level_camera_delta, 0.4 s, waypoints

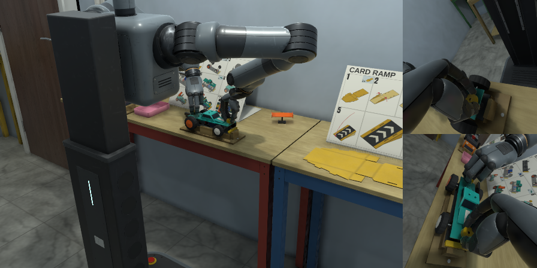R 88 589 1452, -2 100 2, -57 -2 82, 15, tips 17 32 123, 25 63 124, 6 63 124, -13 42 57. L -56 589 1560, 2 100 -2, -18 2 98, 14, tips 18 -31 123, 25 -61 124, 6 -63 124, -14 -43 56. Base. Camera 673, -2 41 91, 100 4 0

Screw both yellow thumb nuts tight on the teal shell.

R498499501500562500486t502516495i499493497m500493497r500499501 L502500501501562501486t500487497i500506498m500509497r500500500 B500500500
